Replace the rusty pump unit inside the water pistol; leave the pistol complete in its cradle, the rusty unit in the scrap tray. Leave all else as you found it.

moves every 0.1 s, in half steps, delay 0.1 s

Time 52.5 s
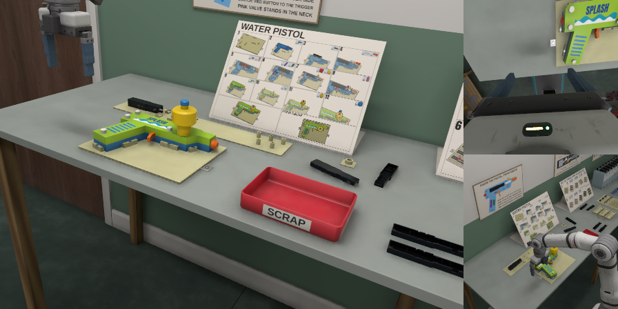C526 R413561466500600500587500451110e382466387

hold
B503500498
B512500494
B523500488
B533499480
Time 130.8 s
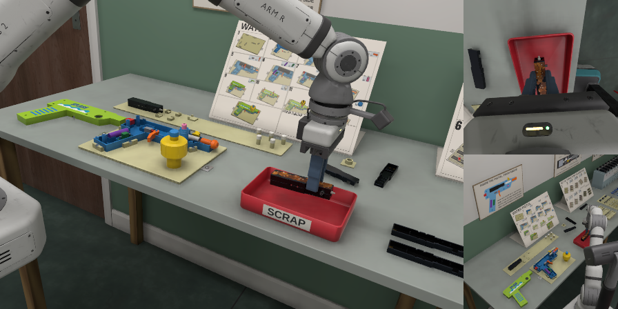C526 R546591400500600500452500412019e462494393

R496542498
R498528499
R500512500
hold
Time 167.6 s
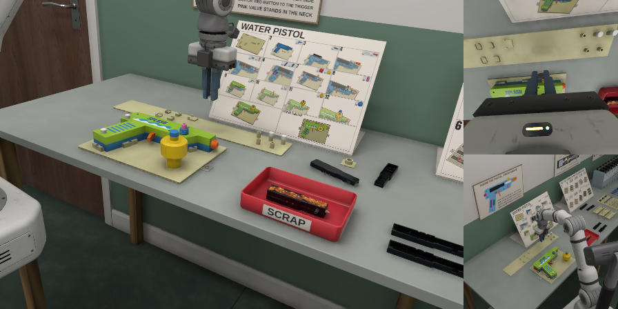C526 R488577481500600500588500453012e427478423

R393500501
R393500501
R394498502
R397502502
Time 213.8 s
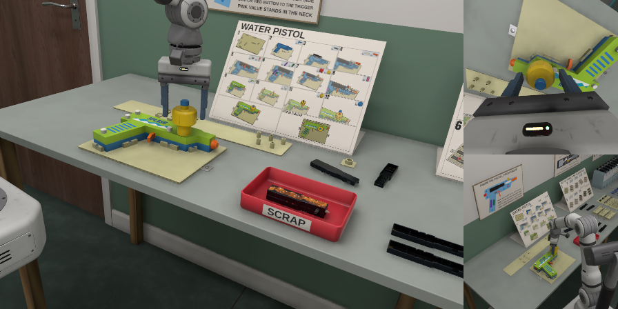C526 R480577456500600500400500500074e416468408

R486400484
R471408469
R456422451
R446438439
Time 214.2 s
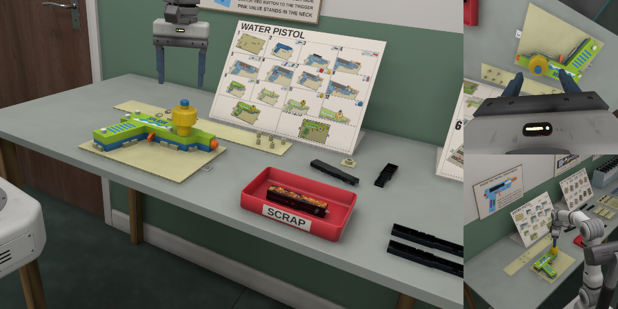C526 R474555450500600501400500500074e404464398

R452454445
R465468459
R482484479
hold
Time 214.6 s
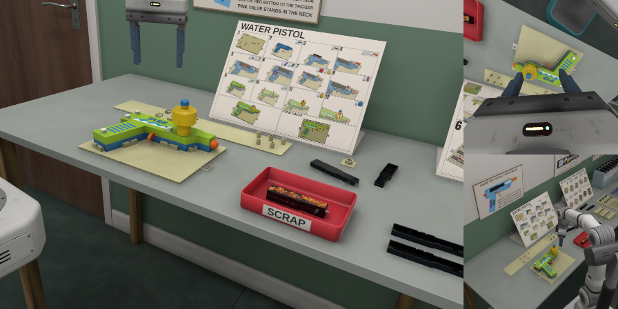C526 R466547441500600501400500500074e393462390

hold
hold
hold
hold
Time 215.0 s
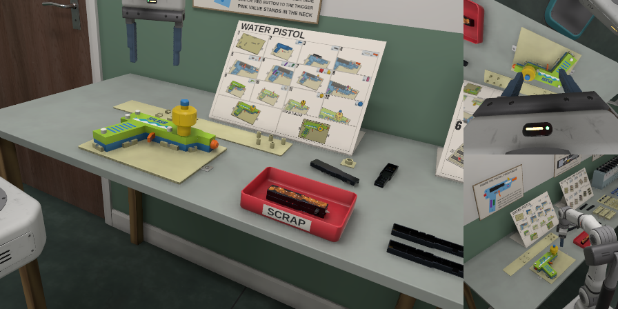C526 R466547441500600500400500500074e393462390

R500500500
hold
hold
hold
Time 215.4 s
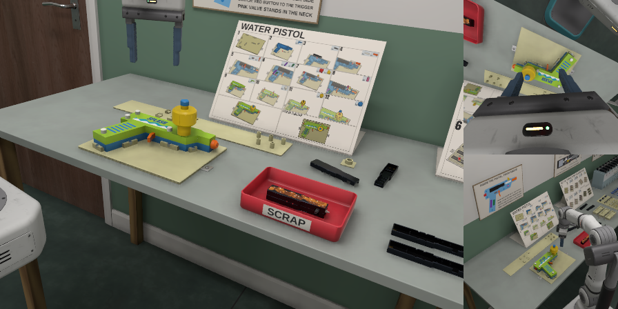C526 R466547441500600500400500500074e393462390

hold
hold
hold
hold
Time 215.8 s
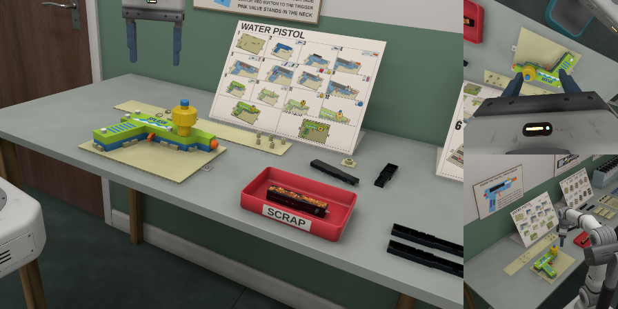C526 R466547441500600500400500500074e393462390

done
